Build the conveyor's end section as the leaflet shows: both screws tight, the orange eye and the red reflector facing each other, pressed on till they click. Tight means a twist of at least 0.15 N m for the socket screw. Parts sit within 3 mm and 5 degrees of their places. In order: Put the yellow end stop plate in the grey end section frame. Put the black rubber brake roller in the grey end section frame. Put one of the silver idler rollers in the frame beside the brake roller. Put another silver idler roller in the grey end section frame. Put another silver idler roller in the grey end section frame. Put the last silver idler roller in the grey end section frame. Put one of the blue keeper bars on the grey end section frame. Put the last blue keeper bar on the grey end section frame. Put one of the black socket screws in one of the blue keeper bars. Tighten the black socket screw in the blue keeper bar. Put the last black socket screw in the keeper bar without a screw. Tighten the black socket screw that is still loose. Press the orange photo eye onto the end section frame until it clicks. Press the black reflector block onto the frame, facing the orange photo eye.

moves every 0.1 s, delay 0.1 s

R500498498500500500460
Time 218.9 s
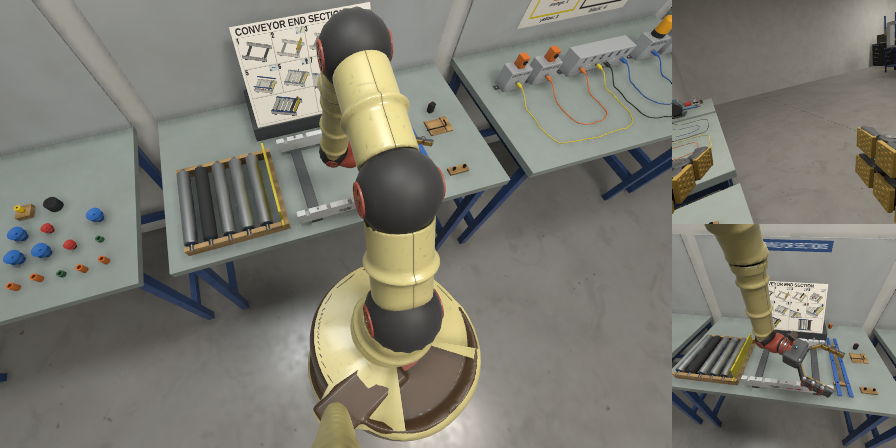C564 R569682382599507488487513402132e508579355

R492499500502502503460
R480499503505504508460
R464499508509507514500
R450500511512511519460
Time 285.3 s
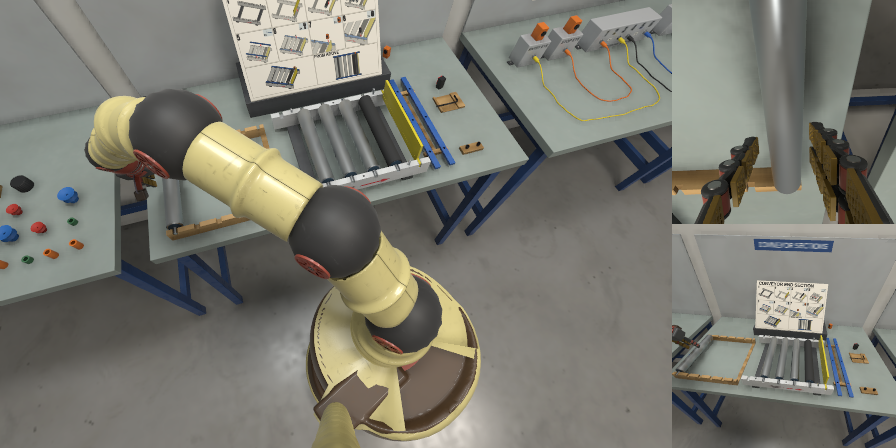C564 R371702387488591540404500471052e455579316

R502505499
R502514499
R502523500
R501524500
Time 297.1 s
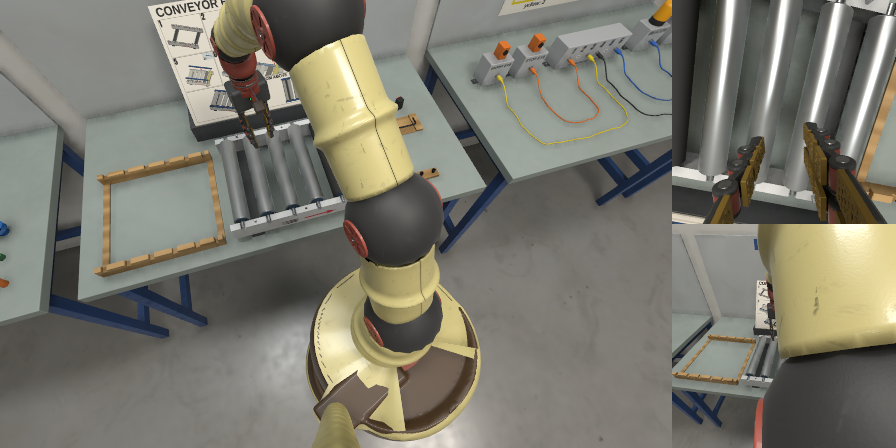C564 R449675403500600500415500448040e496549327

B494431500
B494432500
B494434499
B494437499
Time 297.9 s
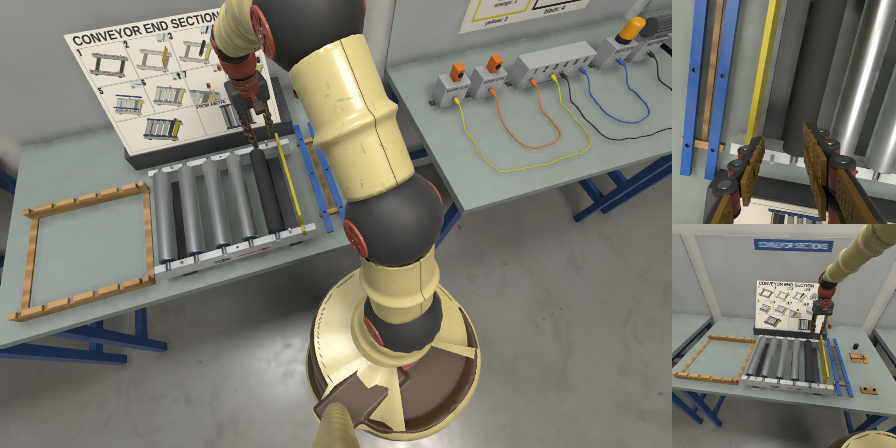C564 R449675403500600500415500448040e495549327

B497462500
B498470500
B498477500
B499484500
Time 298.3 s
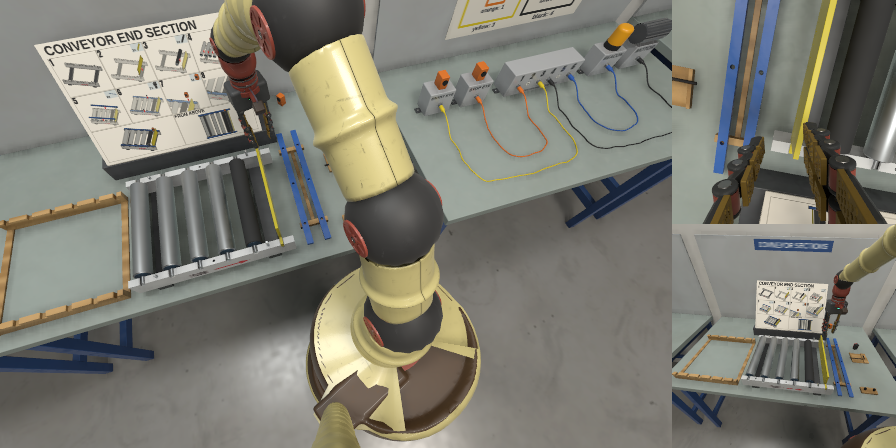C564 R448675403500600500415500448040e495550327

B499492500
hold
hold
hold
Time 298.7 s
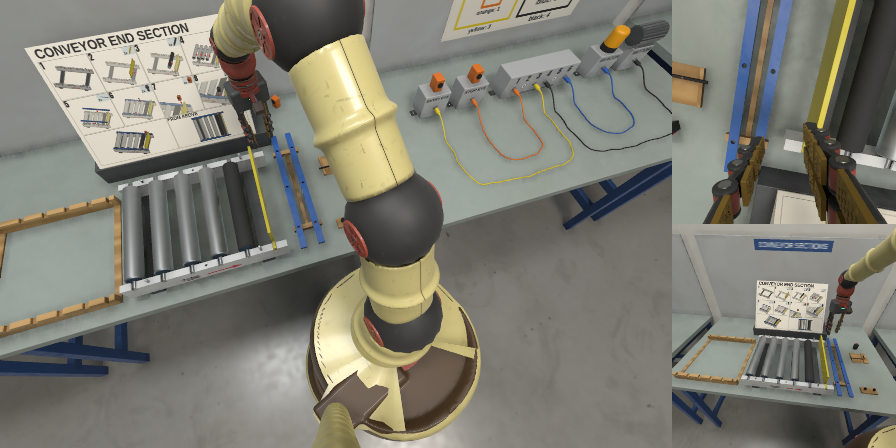C564 R449675403500600500415500448040e495549327

hold
R502499499500500500496
R505503496
R510509492500501500500
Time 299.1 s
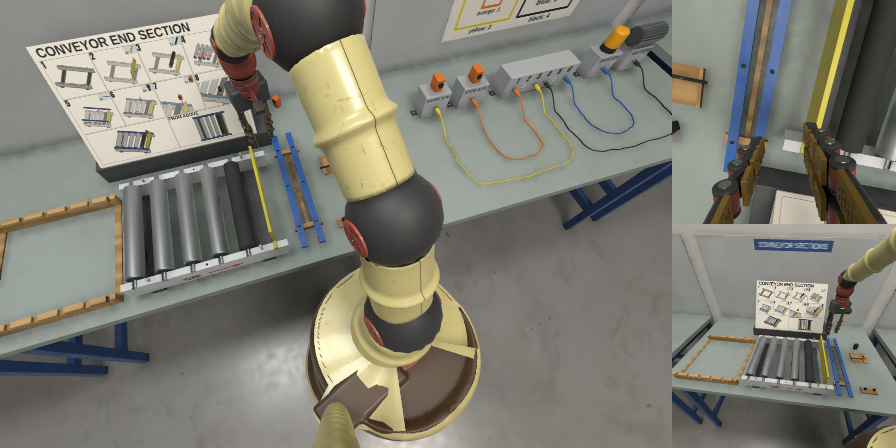C564 R449675403500600500415500448040e496549327

R518512485500505500506
R525513479500510500515
R526513478500513501500
R523514481500513501500
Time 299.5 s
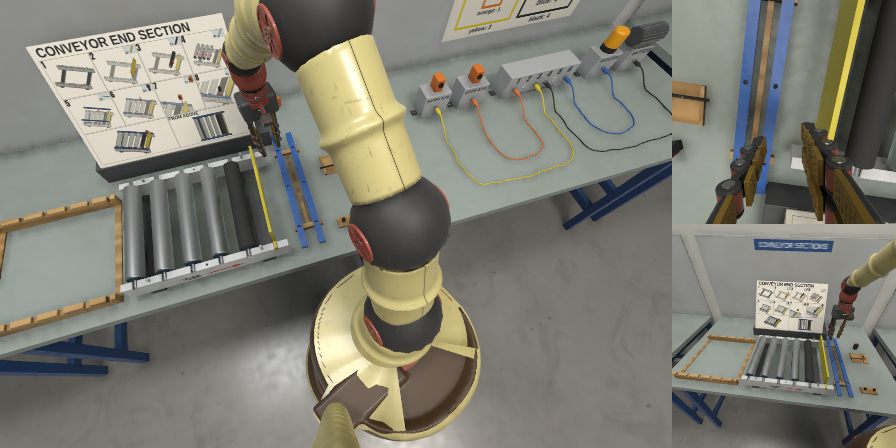C564 R456680398500600500411500455036e499548325

R517527486500511500500
R511541491500507499494
R505546495499504499500
R502540498
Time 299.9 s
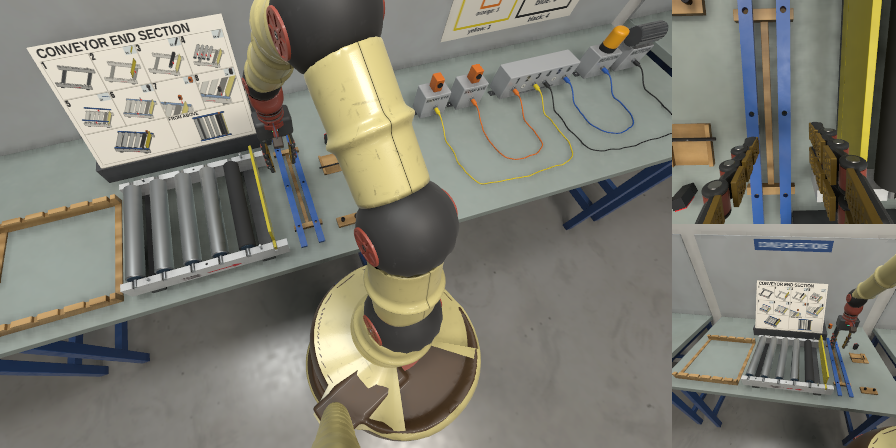C564 R462692392500600500405500469051e499550327

R501527498
R502515498
R502505498
hold
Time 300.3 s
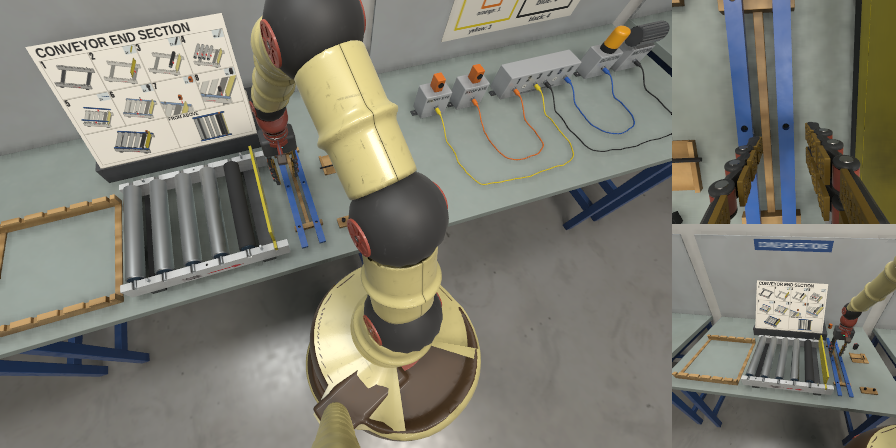C564 R463705391500600499404500471040e496556332

R500498500
hold
hold
hold
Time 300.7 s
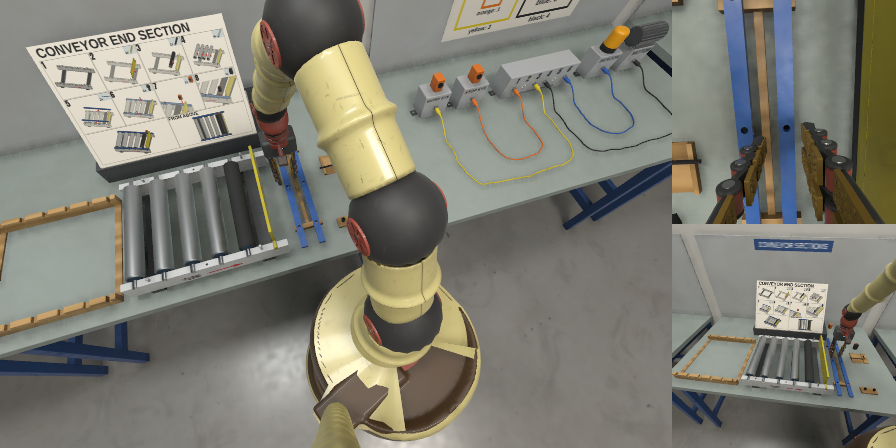C564 R463706391500600499404500471036e496556333

R500505498
R500513497501501501500
R500521496
R500524497
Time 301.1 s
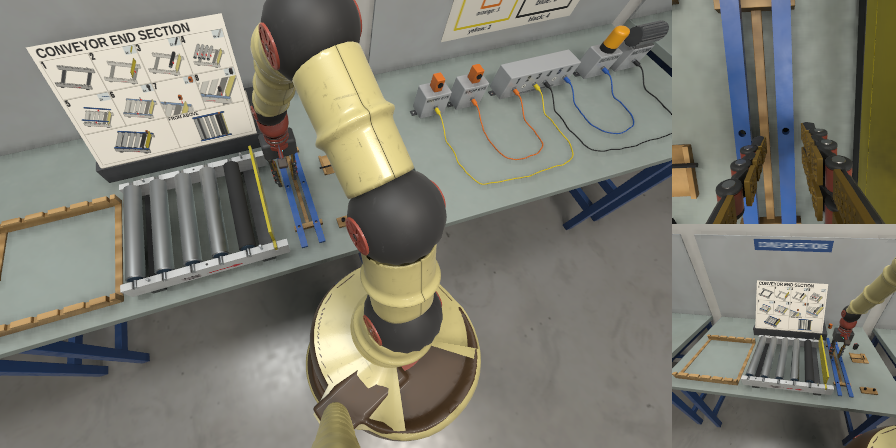C564 R463709391500600500404500471036e495558334

R500521498
R500514499
R501505500
hold
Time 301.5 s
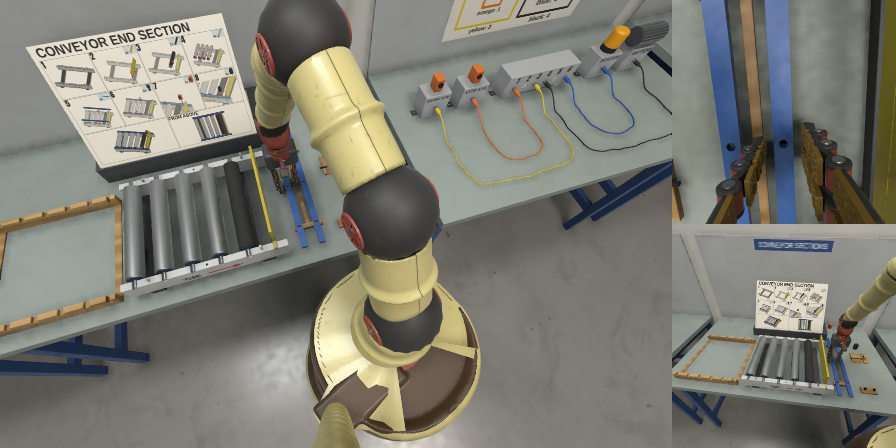C564 R462717390500600500404500471036e493563337

R501498499
R501499499500500500474
R501499499
hold
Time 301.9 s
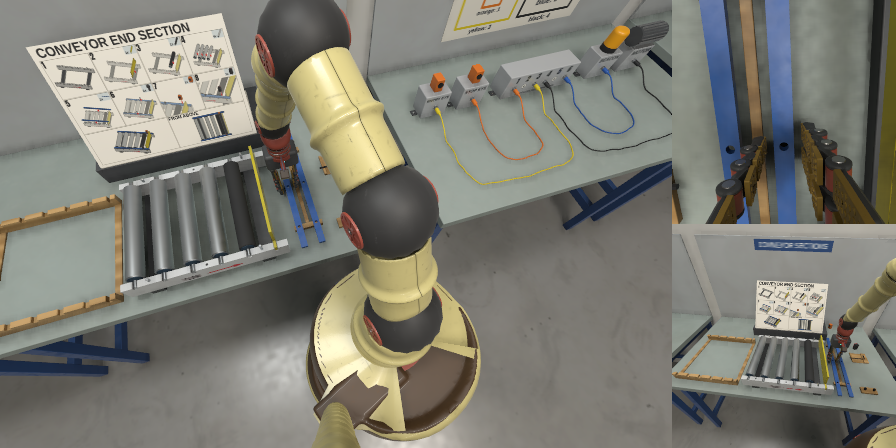C564 R463718390499600500404499471036e493563338

hold
hold
hold
hold
